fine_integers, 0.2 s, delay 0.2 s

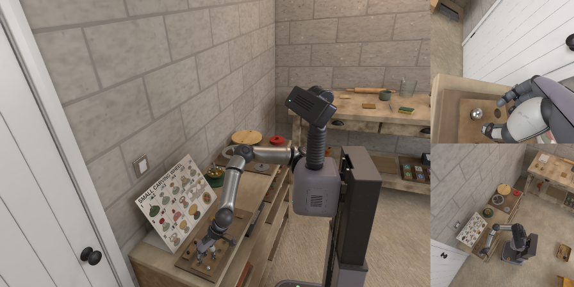R 465 225 65, 0 0 -100, 85 52 -1, 18, tips 12 18 105, 13 61 105, 5 37 62, -9 34 55. Base. Camera 179 902 976, 24 -85 -47, -97 -22 -11
46458,22529,6476,-15351,-27397,87,1764,1245,1841,10484,1301,6056,10511,520,3672,6206,-862,3415,5547,0,0,0

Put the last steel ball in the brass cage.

46365,23408,3938,-13936,-28219,47,1806,1260,1909,10485,1296,6027,10510,486,3707,6146,-861,3415,5556,-3,-9,2
